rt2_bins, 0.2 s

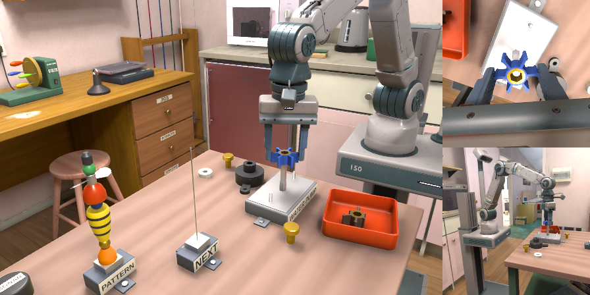R 564 -141 1078, 1 -1 -100, 46 -89 1, 56. Base. Camera 1187 114 1395, -76 -50 -41, -54 84 -3

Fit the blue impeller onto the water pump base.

0 128 127 126 128 128 128 147 128 128 128
